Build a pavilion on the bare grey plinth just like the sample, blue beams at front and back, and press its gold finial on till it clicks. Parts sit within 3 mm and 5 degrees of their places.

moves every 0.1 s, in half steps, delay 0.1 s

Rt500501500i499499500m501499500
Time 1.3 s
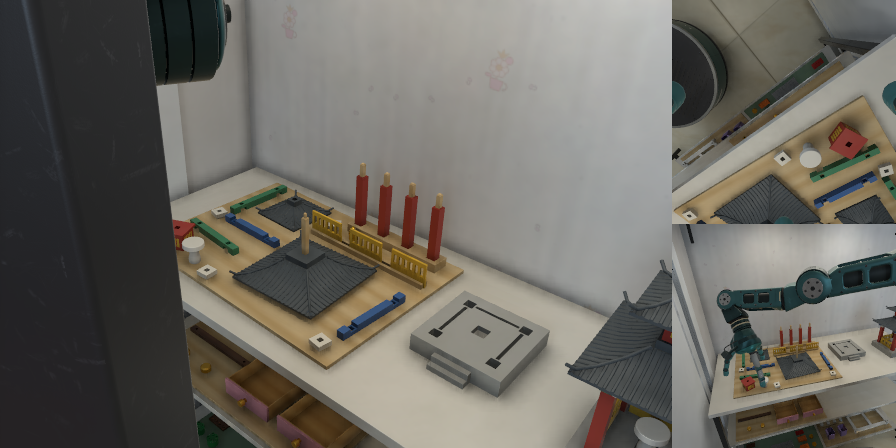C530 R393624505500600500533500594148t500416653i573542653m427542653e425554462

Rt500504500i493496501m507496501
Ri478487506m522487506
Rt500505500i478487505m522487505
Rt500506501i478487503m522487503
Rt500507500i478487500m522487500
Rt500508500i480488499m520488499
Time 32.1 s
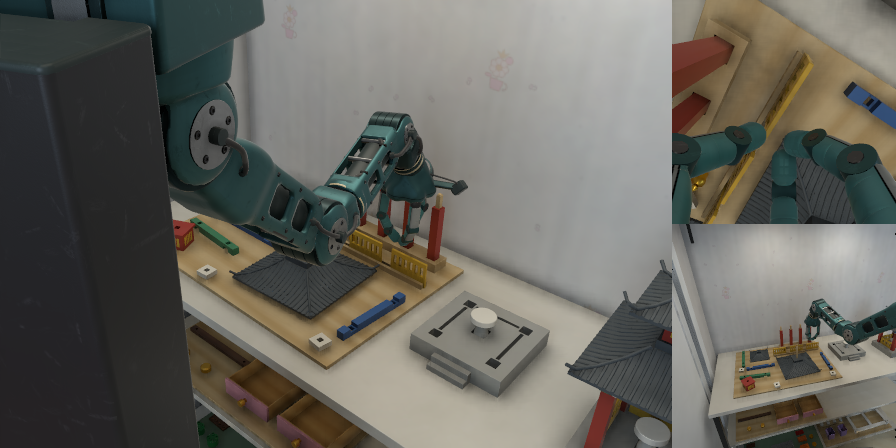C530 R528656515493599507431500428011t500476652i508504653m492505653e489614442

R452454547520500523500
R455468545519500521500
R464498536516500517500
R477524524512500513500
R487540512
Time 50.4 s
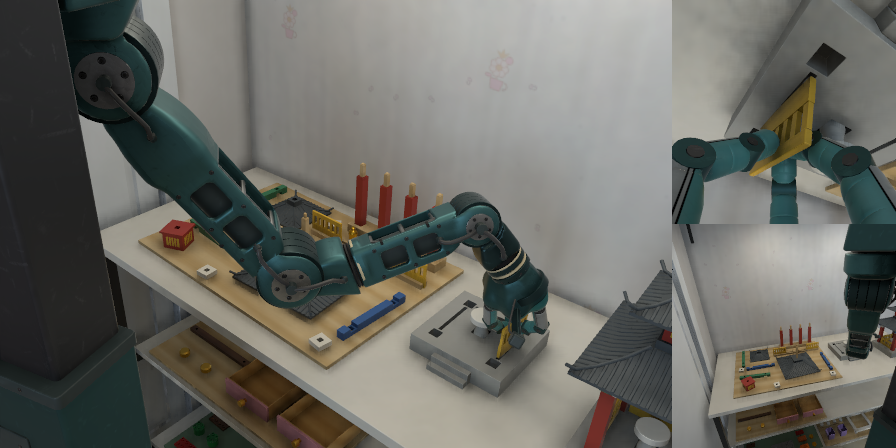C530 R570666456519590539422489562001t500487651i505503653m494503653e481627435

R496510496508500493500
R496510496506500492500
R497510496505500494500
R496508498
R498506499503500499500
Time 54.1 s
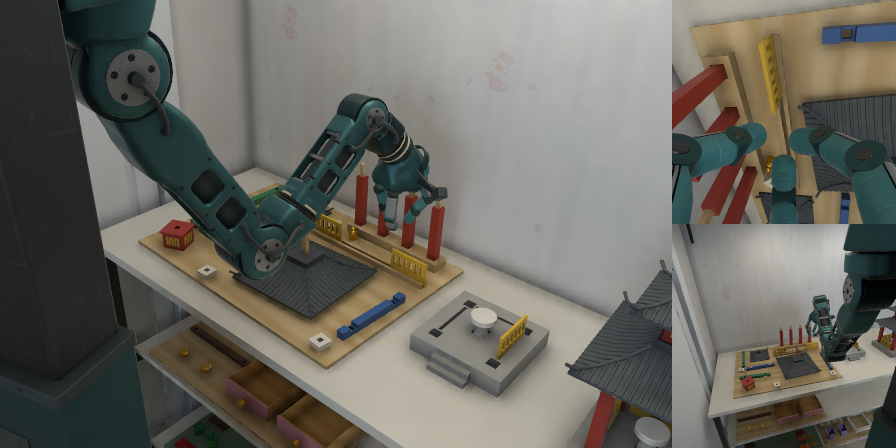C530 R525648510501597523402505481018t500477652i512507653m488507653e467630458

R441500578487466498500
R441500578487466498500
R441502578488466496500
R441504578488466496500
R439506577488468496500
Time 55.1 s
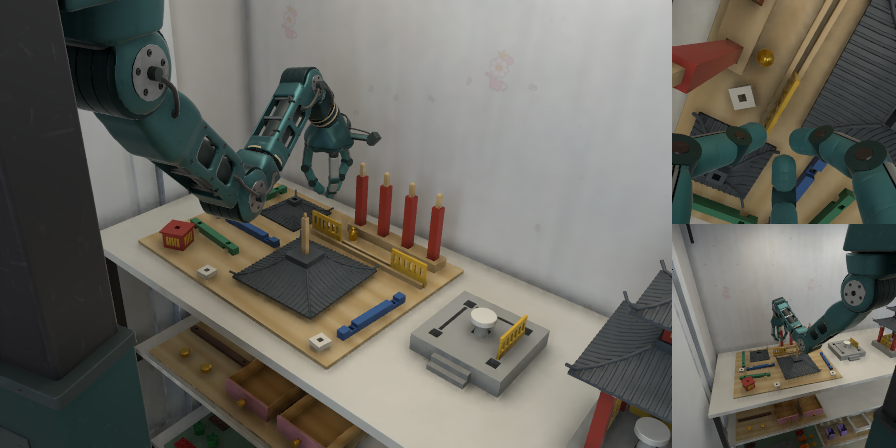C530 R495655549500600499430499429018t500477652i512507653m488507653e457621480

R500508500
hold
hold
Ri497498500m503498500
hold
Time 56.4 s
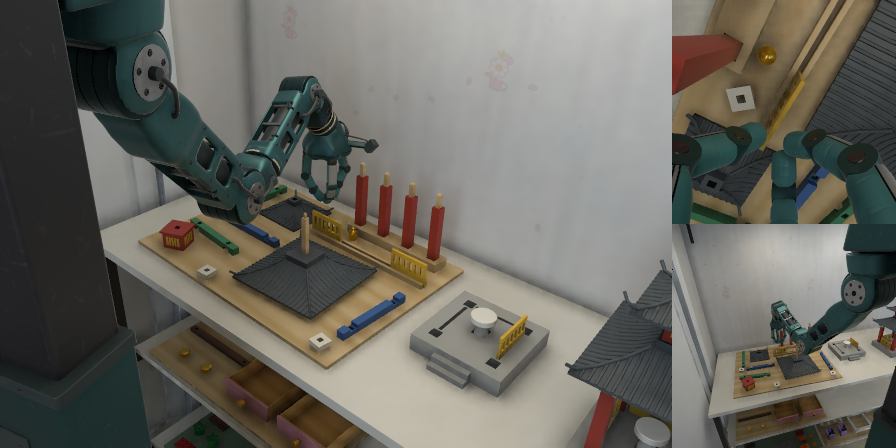C530 R495657549500600500430500428011t500477652i507504652m492505653e457621480

R496534496502498501500
R496544494
R498544495
R497540496
R498534499
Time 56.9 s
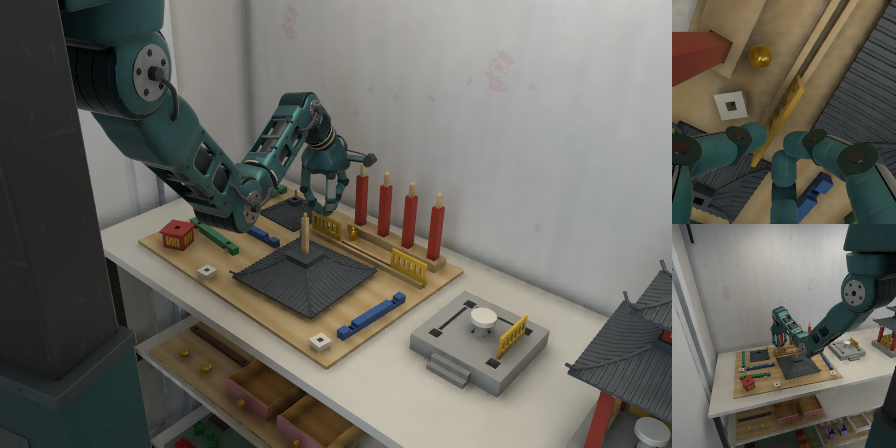C530 R494667548500600500431500428011t500477652i507504652m492505653e455624476

R503520504
R504510504
R504502504
hold
hold
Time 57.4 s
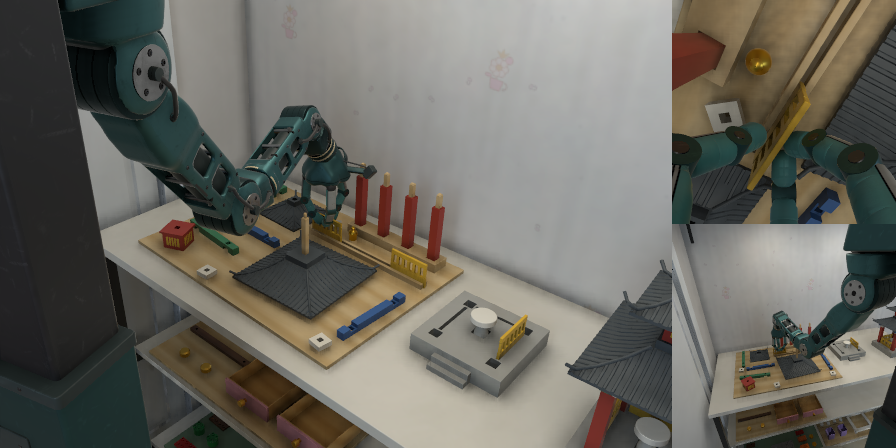C530 R494671549500600500431500428011t500477652i507504652m492505653e456624476

hold
Rt500505500i496498500m504497500
hold
Rt500505500
Rt500505500
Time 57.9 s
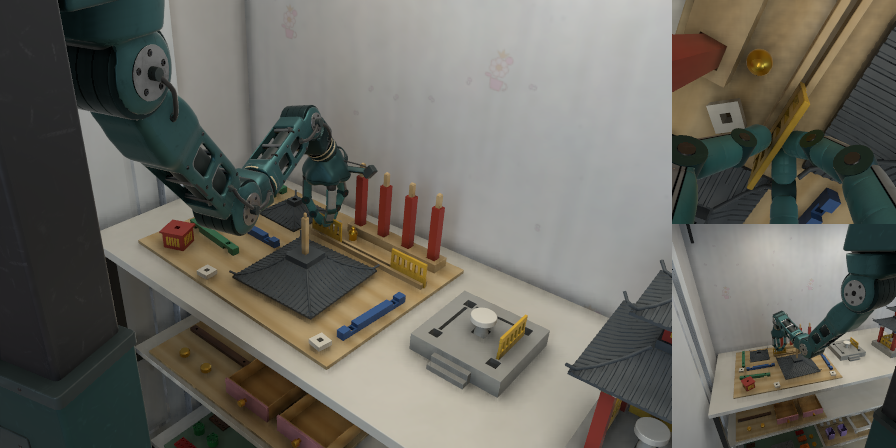C530 R494670548500600500431500428006t500481652i507504654m493504654e456624476

Rt500505500
Rt500505500
Rt500502499i494496497m506496497
Rt500505497i489493493m512493493
Rt500509494i484491489m516490489
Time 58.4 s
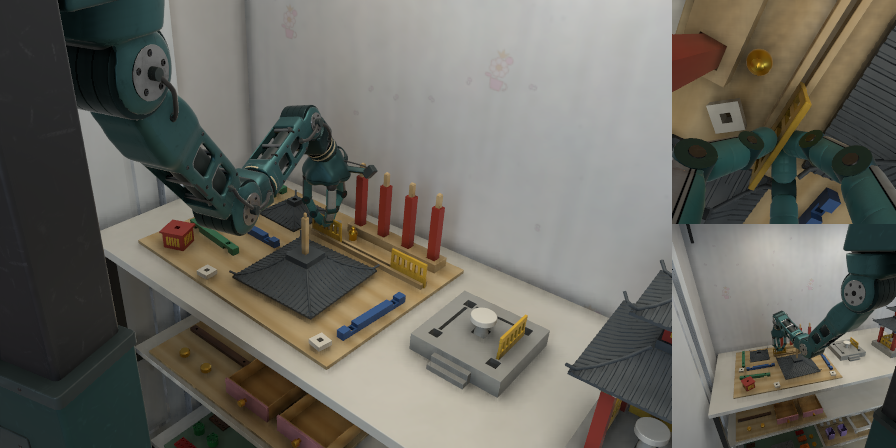C530 R494670548500600500431500428003t500485652i506504654m494504654e456624476

Rt500510495i483490489m517490489
R500496500
R500476500
R499456497
R502452479500508500500
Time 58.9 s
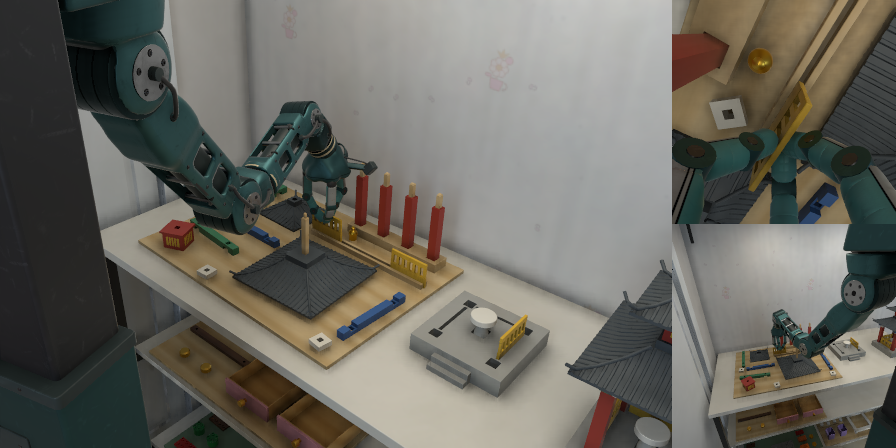C530 R494666548500600501431500428001t500486651i506503653m494503653e456624477

R505458453500520500500
R512472432500530500500
R517482421499534502500
R524490420499536502500
R530496423497538501500
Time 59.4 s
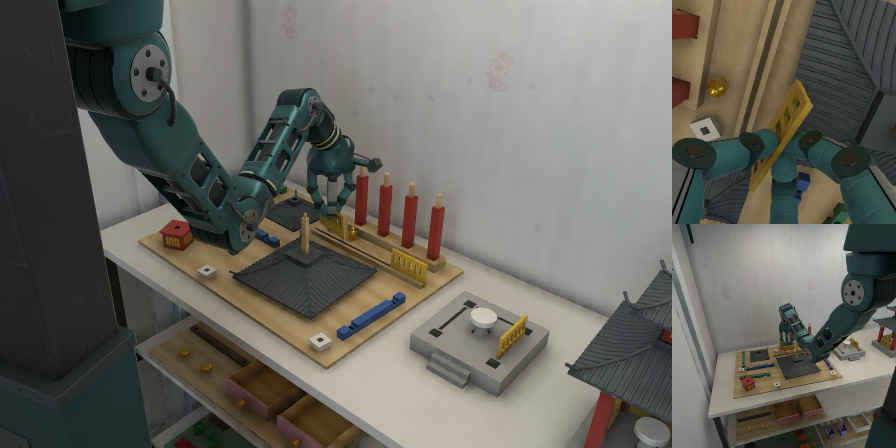C530 R497658533500600502416501445001t500486651i506503653m494503653e455628470

R532498427497538501500
R534496428497538501500
R539496430499538502500
R543496432500538500500
R546494436498538499500
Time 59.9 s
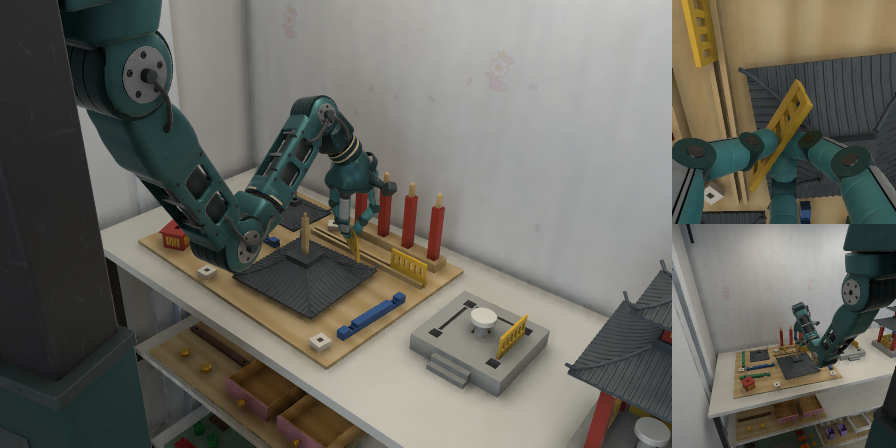C530 R507657513499600502402499479001t500486651i506503653m494503653e457632462

R545496437497536501500
R547496438497536501500
R548496439498538499500
R550496440500538500500
R552494441500536500500
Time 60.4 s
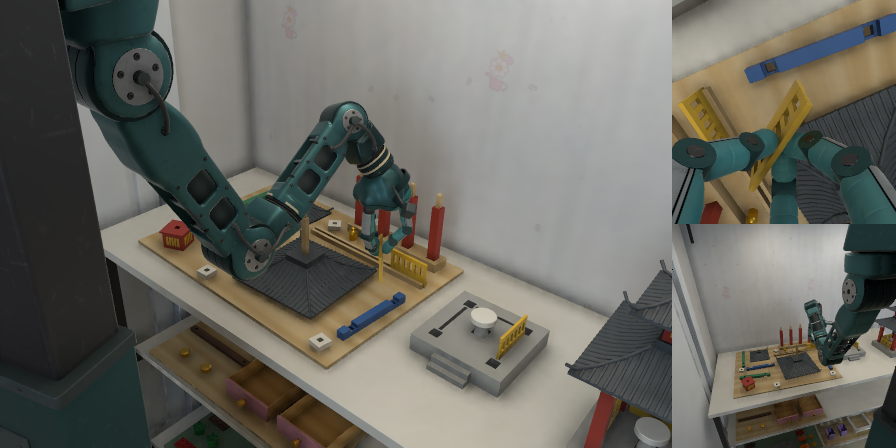C530 R521656495499600502402499517001t500486651i506503653m494503653e463631457

R555494445499536502500
R560496447497538501500
R564496449498538499500
R566498453500536500500
R571506457500536500500
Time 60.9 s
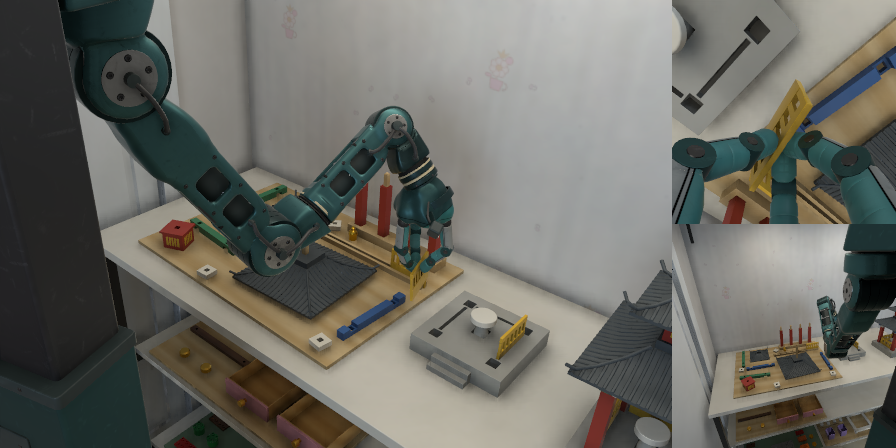C530 R536655482499600502412498547001t500486651i506503653m494503653e472628456

R571514462498534499500
R553526475498526499500
R531534487501514498500
R512524495501506498500
hold
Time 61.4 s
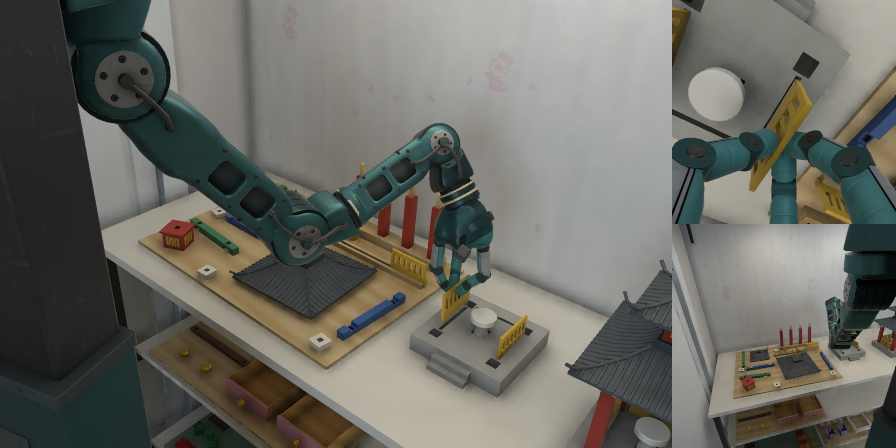C530 R550661474498600502425497566001t500486651i506503653m494503653e482623455

R499500502
hold
hold
R504500502498500508500
R504502504496502516500
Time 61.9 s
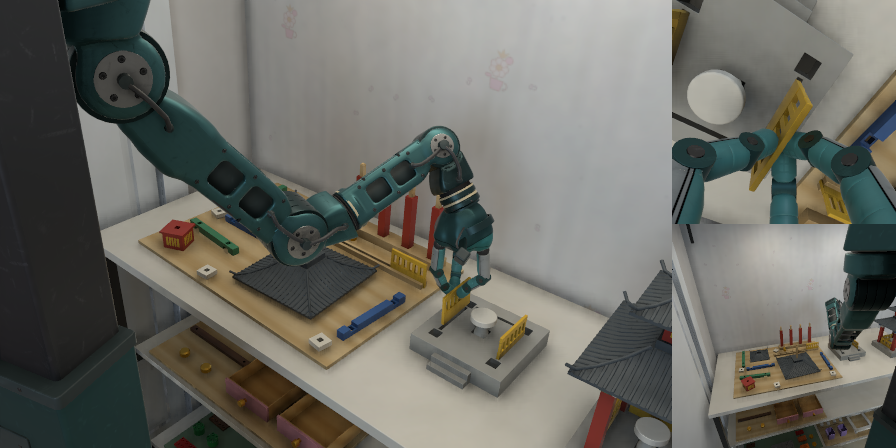C530 R550662475497600501425497566001t500486651i506503653m494503653e483622455

R504502504496502516500
R504504502497500510500
R502506501499500506500
R500508500
R500508500
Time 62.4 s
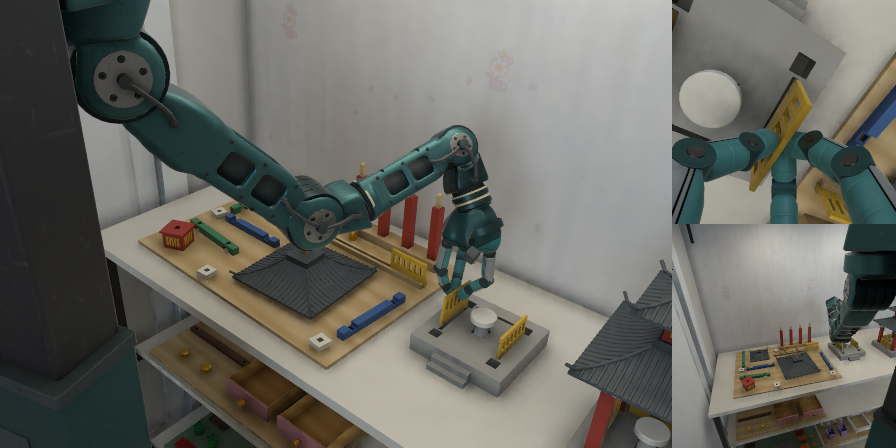C530 R550663475487599500426491567001t500486651i506503653m494503653e487617457

R500508500
R500506500
hold
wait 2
R501500503
R503502504501502498500
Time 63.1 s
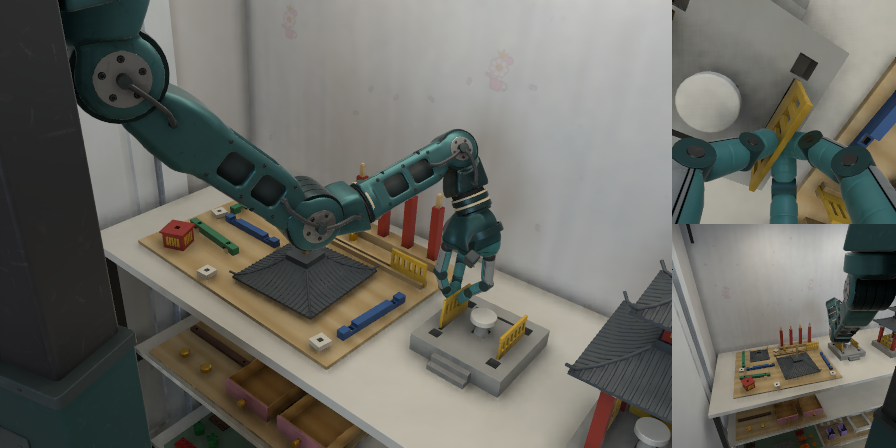C530 R550664475488599500426491567001t500486651i506503653m494503653e487617457

R501504503504502496500
R496506498505500494500
R494508495508500493500
R495510493508500493500
R496510494504500496500
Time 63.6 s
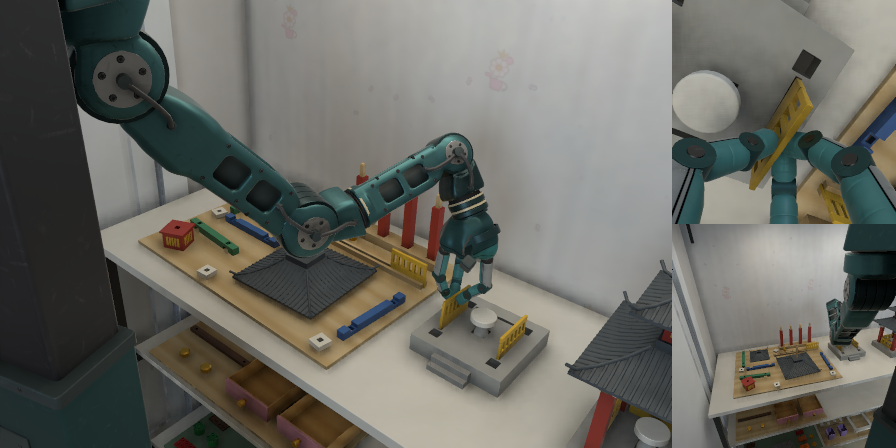C530 R550666475492600505427491567001t500486651i506503653m494503653e484621454

R499508497504500497500
hold
hold
hold
Rt500496499i503502500m497502500
hold
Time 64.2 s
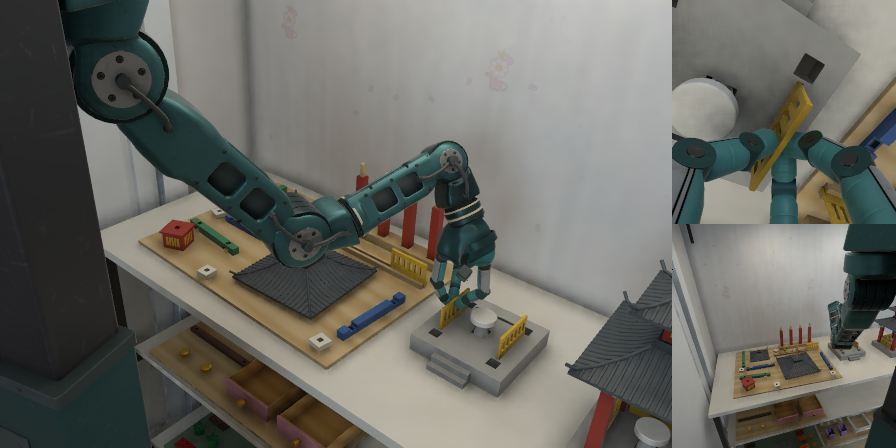C530 R550667475494600507426491567001t500486651i506503653m494503653e483622453

Rt500496499i503502500m497502500
Rt500495500i503502500m497502500
Rt500494501i503502500m497502500
Rt500496502i503502500m497502500
Ri503502500m497502500
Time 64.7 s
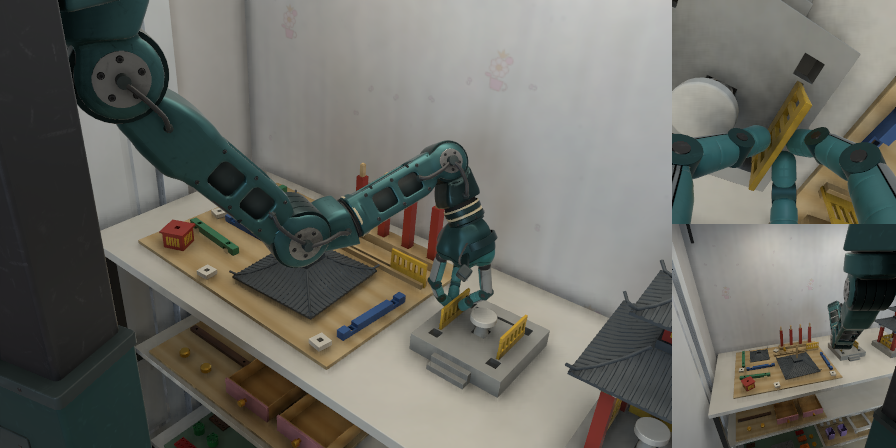C530 R550667475494600507426491567014t500478651i510506653m489506653e483622453

Ri501501499m499501499
hold
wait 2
R497500501
R496498503
R498488504
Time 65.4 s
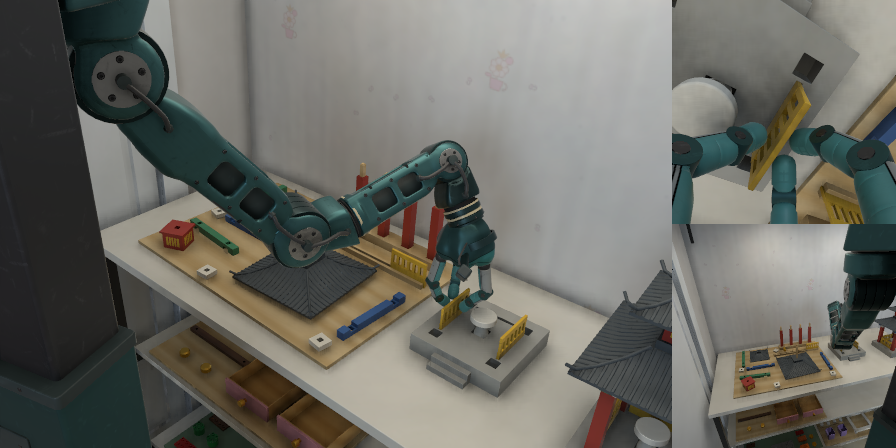C530 R549667475494600507426491567017t500477653i512507652m488507652e482623453

R497474505500498500500
R492458525499490497500
R484452550497482496500
R475460577496472496500
R468472596496466496500
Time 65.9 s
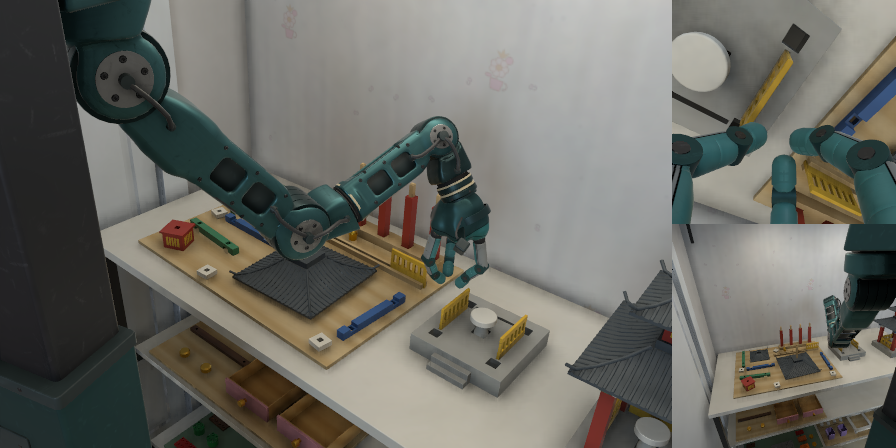C530 R547658482496600505420493560017t500477653i512507652m488507652e482621457

R466476604496462496500
R465480601496462496500
R469486594498466495500
R473494580498470495500
R483512552499480497500
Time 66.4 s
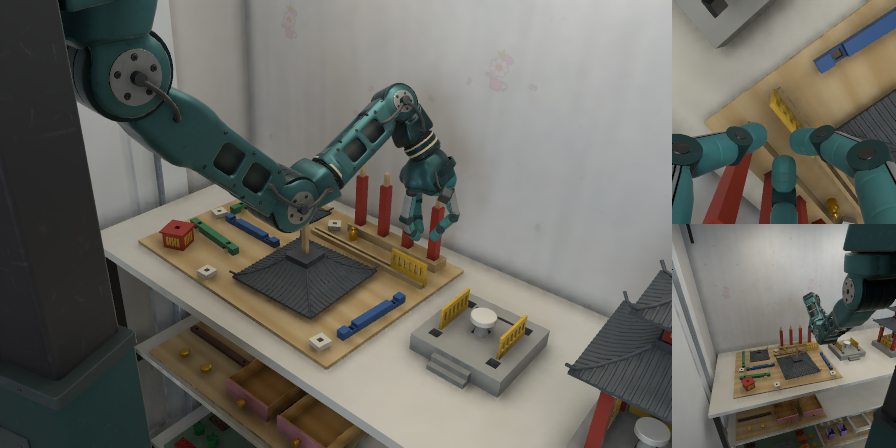C530 R538653510500600500404500528017t500477653i512507652m488507652e477617471

R493526523500490500500
R497522505
hold
hold
hold
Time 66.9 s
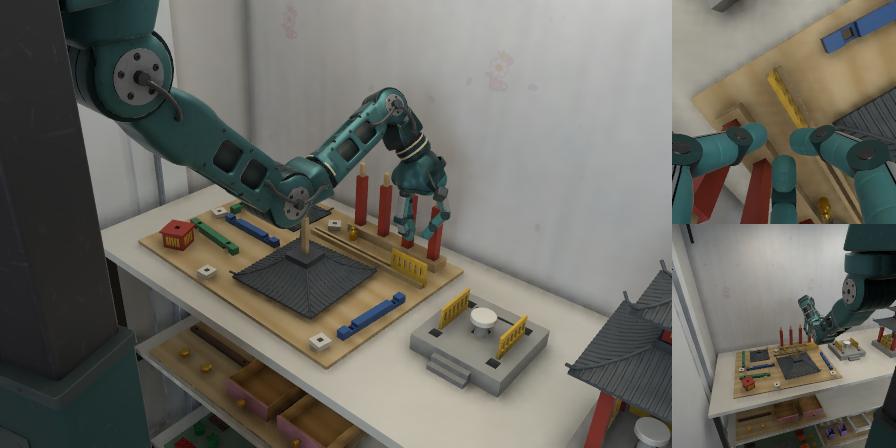C530 R536657514500600500403500523017t500477652i512507652m488507652e475617472

Rt500504501i503502500m503498500
hold
Rt500504501m503498500
Rt500504501i503502500m503498500
Rt500504501i503502500
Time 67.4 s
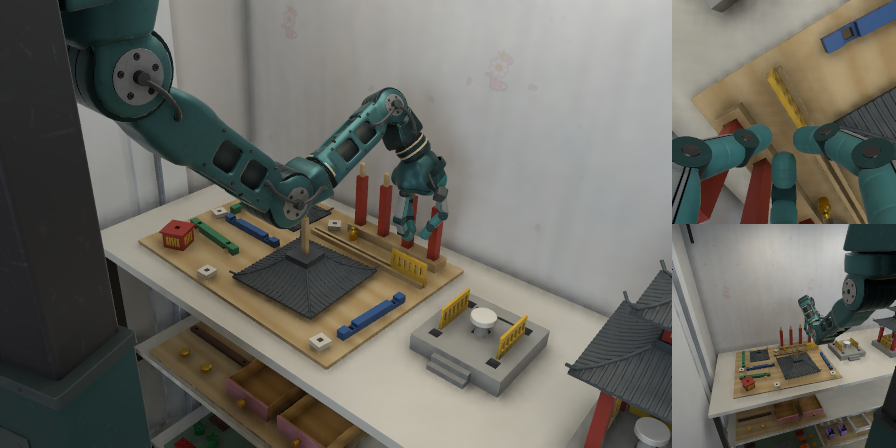C530 R536657514500600500403500524014t500481654i515508652m491505653e475617472

Rt500505500i504502500
Rt500507499i504502500
Rt500507498
hold
hold
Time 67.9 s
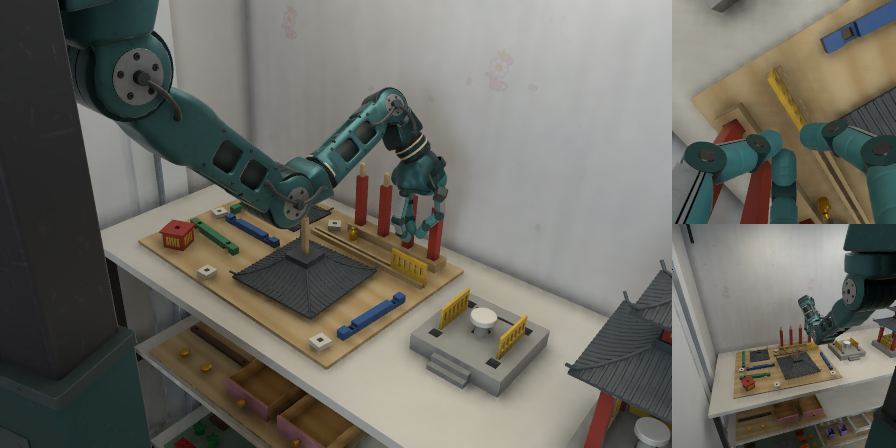C530 R536657514500600500403500524010t500491653i520511652m493504653e475617472

R500516500
R501532498
R501544498
R503546499503502499500
R501542498
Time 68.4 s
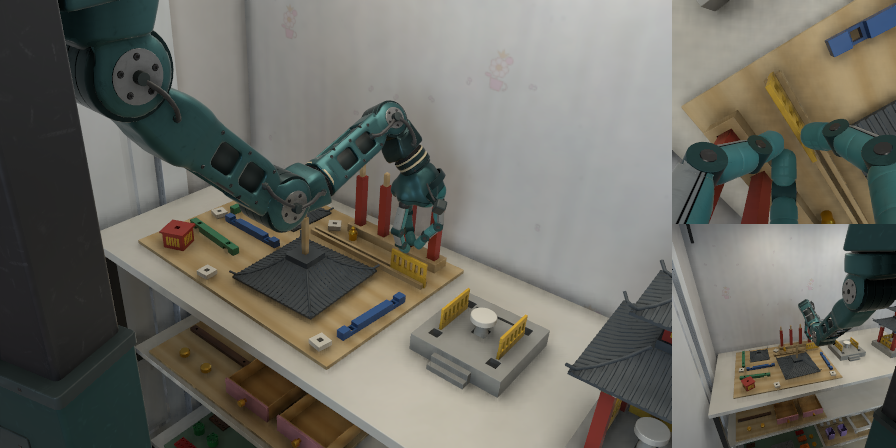C530 R537665513500600500403500524011t500491653i520512652m493504653e475619471

R500534500
R496520498500500500500
R496508496
R497502496
hold
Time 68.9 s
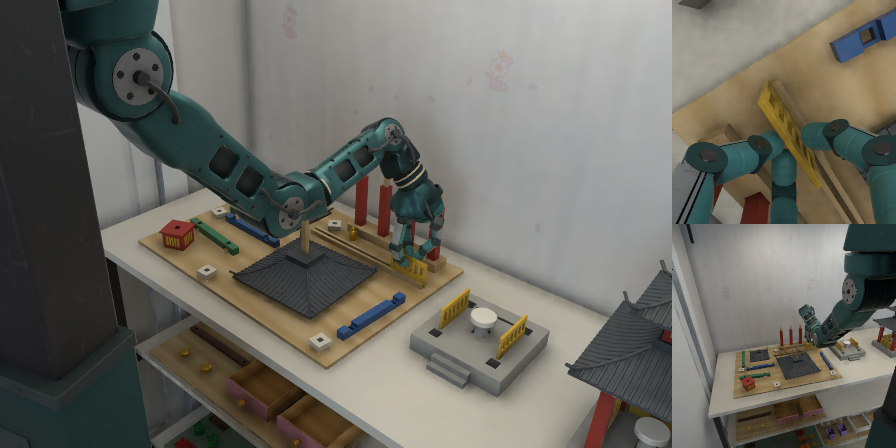C530 R536670513500600500403500524011t500491653i520512652m493504653e474620470

hold
R500500500t500503500i498499500m503498500
Rt500505500i496498500m504498500
hold
Ri496498500
Ri496498500
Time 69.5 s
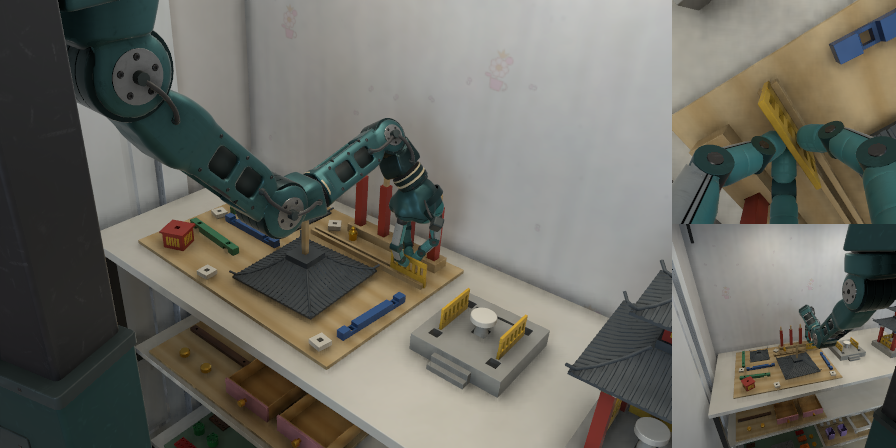C530 R536670513500600501403500524006t500493654i517510652m493504654e474620469

Ri496498500
Ri496498500
Rt500505498i499499500m504497498
Rt500509496i494497497m510494495
Rt500513493i489494493m515491490
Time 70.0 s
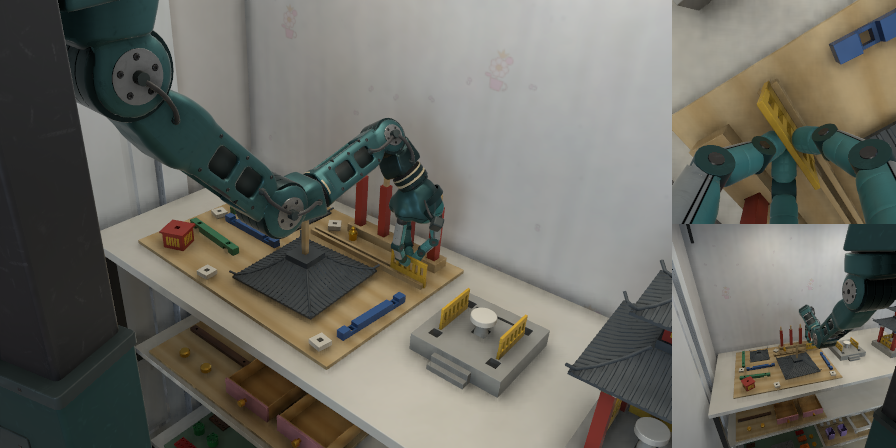C530 R536670513500600501403500524003t500493654i514508653m494504654e474620469

Rt500514492i487492492m517490489
Rt500514492
Rt500514492m517490489
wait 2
R500476500
R502452496
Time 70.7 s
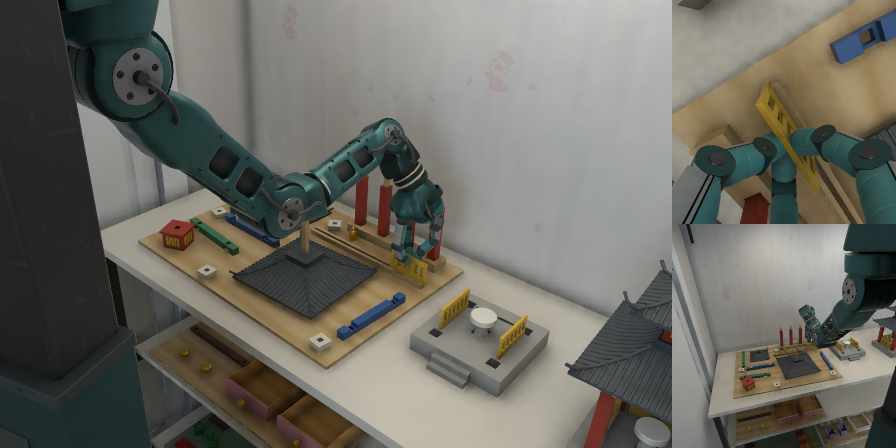C530 R536670513500600500403500524001t500494654i512507652m494503654e474620469

R515440483
R530438466
R547440450500498500500
R557448439501498498500
R563454433
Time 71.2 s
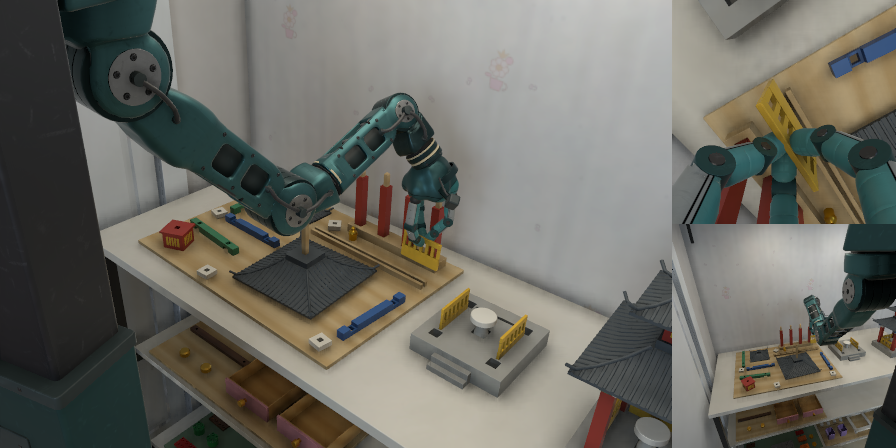C530 R544654504501600501403500523001t500494654i512507651m494503654e480618467

R564456431
R564460429499498497500
R564470429
R566490430501498498500
R562516435501498498500
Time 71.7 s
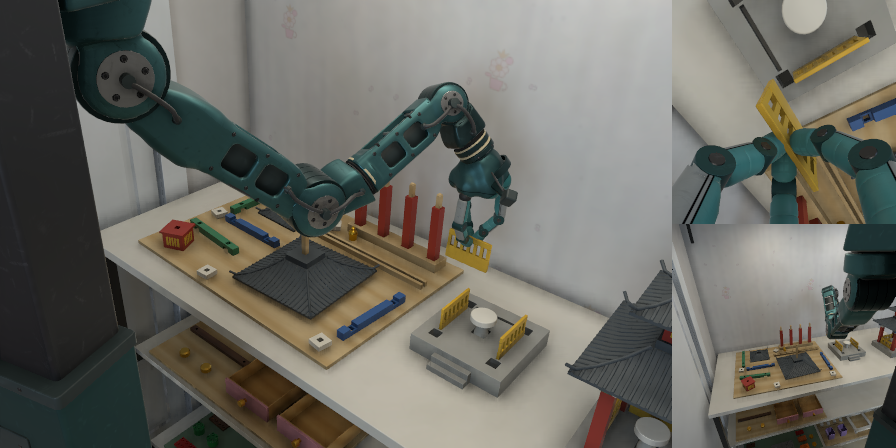C530 R560645487502600501403502523001t500494654i512507651m494503654e489614460

R546550449
R530576466
R514574485
R504558496
R500530500
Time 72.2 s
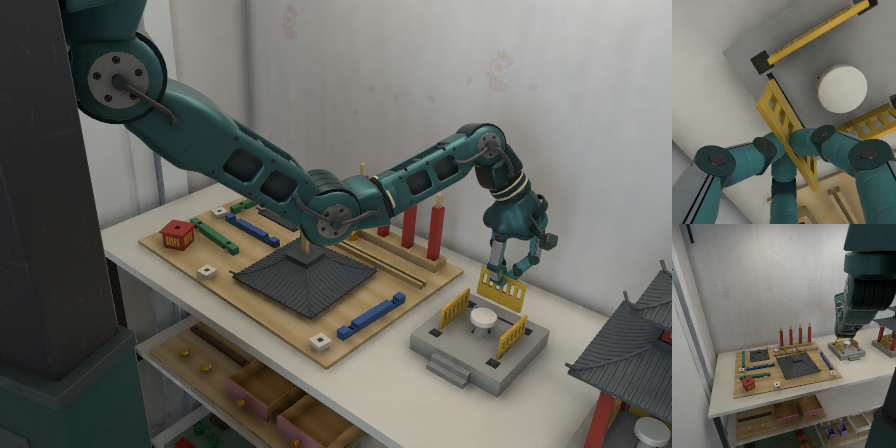C530 R571659476502600501402502522001t500494654i512507651m494503654e493614453

R497510501
hold
hold
R497502501500498491500
R495502502500496482500
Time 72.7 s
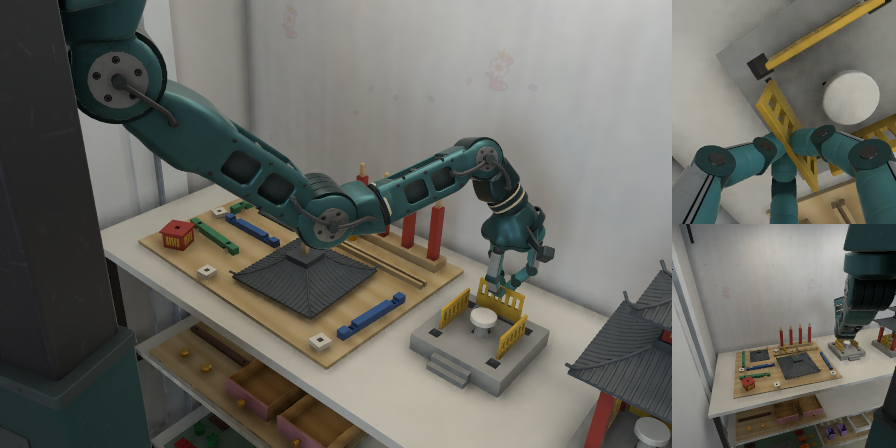C530 R571661476503600501402502522001t500494654i512507651m494503654e492614453

R492502503502496483500
R495502502502498487500
R499506502501500494500
R502510501499500497500
R502510501
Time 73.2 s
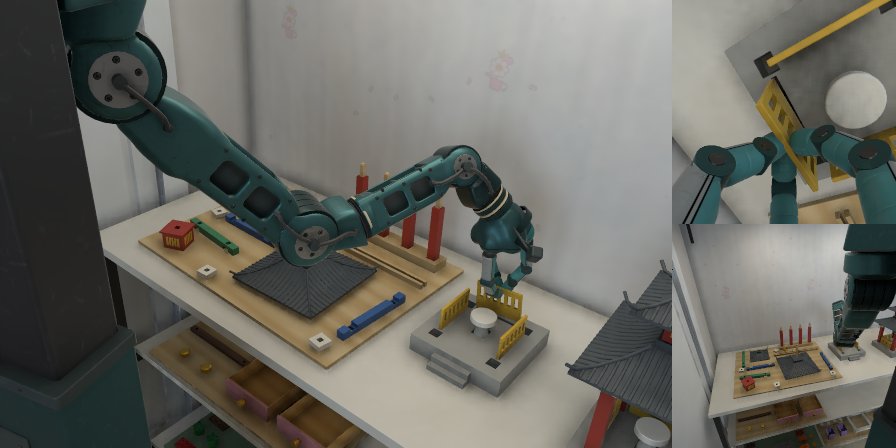C530 R570662476515599502403514519001t500494654i512507651m494503654e486621452

R500510500
hold
hold
hold
R497500501
R495500502502500501500
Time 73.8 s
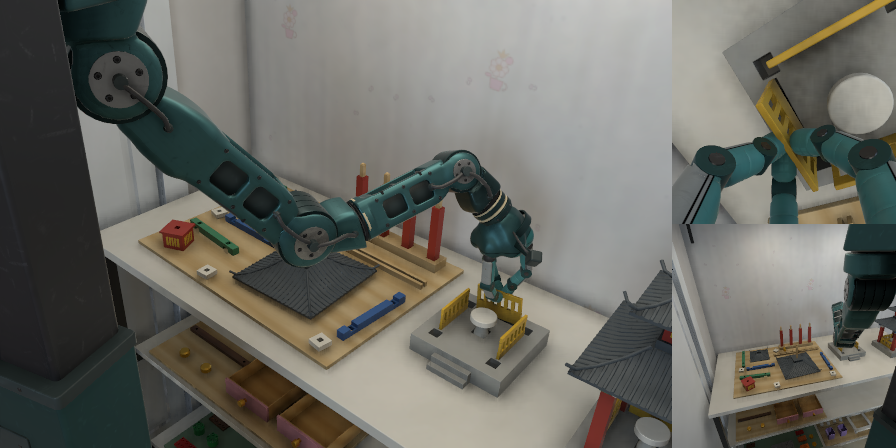C530 R570664476515599502403515519001t500494654i512507651m494503654e485621452

R497504501504500504500
R502508496505500507500
R504510496507500508500
R506508496508500506500
R504508497506500505500
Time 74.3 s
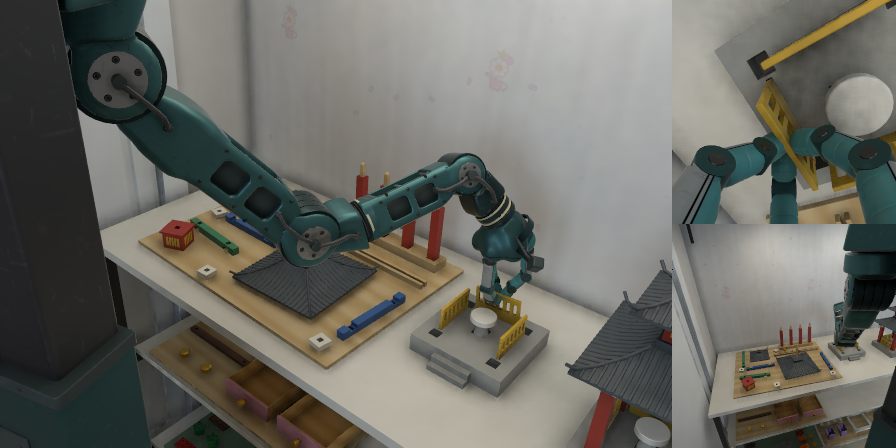C530 R570666476510599507402509520001t500494654i512507651m494503654e487620450

R502508496
hold
R500500500502500501500
hold
R500500500
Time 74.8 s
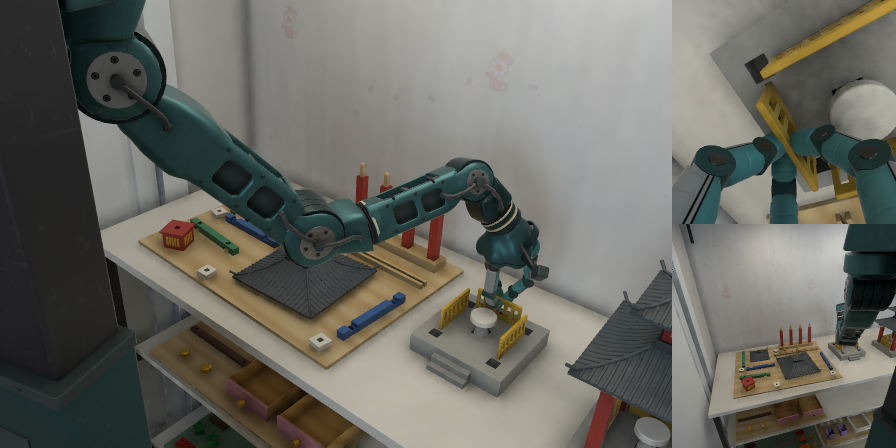C530 R571667475508599509402506520001t500494654i512507651m494503654e488619450

Rt500497499i503502500m498501500
Rm497502500
Rt500496499
Rt500496499i503502499m497502500
Rt500496500m497502500
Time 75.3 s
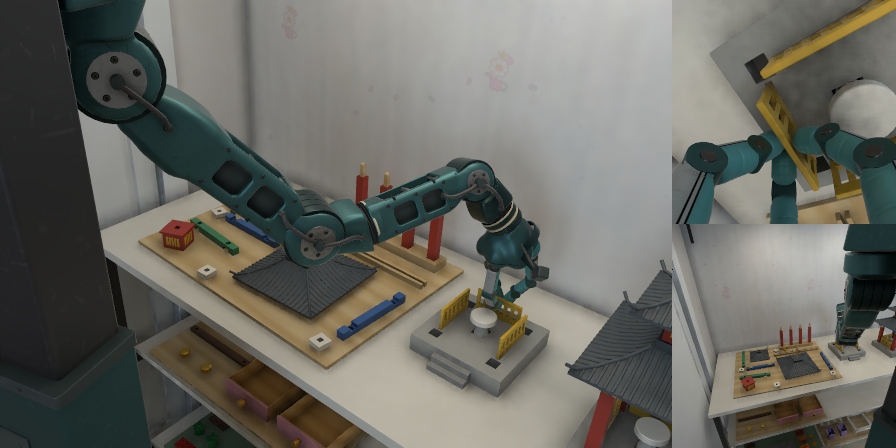C530 R571667475508599509402506520007t500490653i515508651m492505654e488619450

Rt500497500i504503501m497502500
Ri504502502m497502500
hold
Rm499501499
Ri501501500m500500499
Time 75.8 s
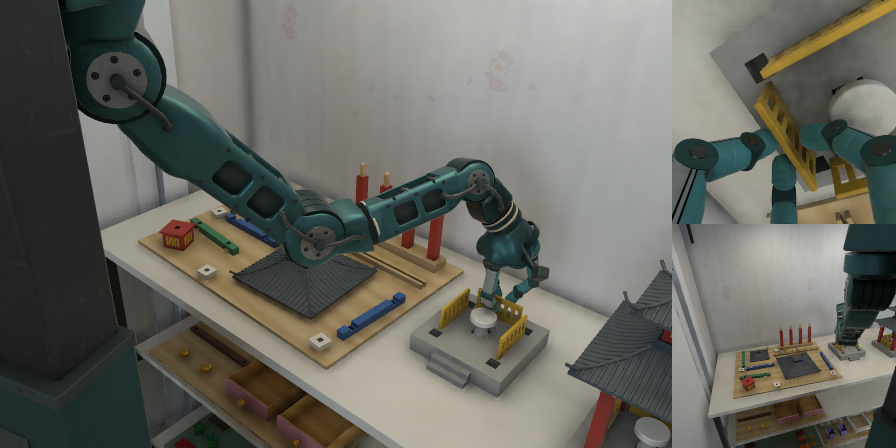C530 R571667475508599509402506520017t500486652i519511652m488507654e488619450

Ri502501500
Ri503502501
Ri504502501
hold
hold
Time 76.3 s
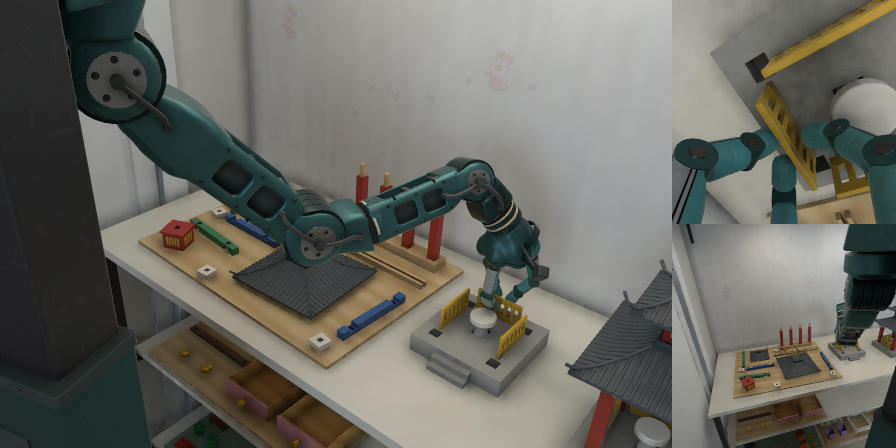C530 R571667476508599509402506520018t500486652i521512652m488507653e488619450

R502502501
R502500501i502501501
R502490501
R502480501i500500501
R499474502i498499500
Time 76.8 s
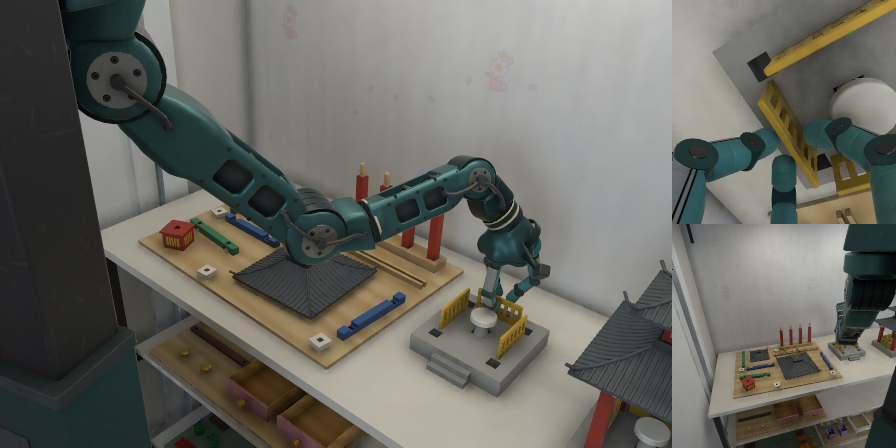C530 R571665476508599509402506520019t500486652i522513653m488507653e489619450

R499476502
R500486500i499499499
hold
hold
hold
Rt500504501i497498501m497502500
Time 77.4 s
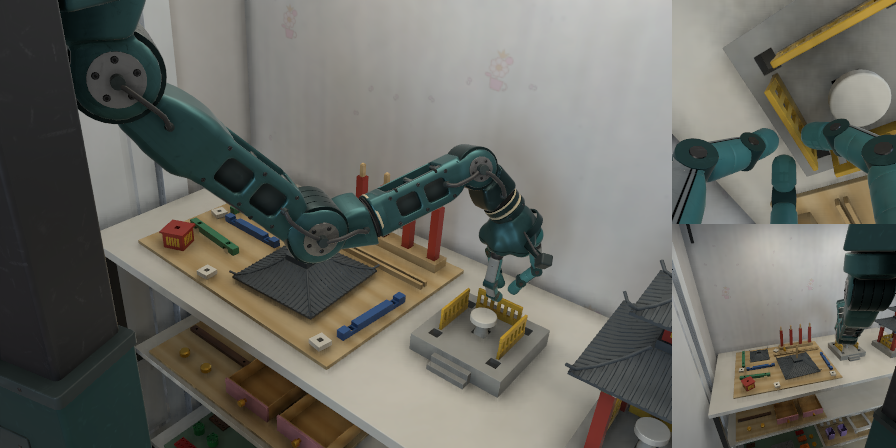C530 R571662476508599509402506520018t500486652i520512652m488507653e489618450

hold
Rt500505500
Ri497498500m497502499
Ri497498500m497502499
hold
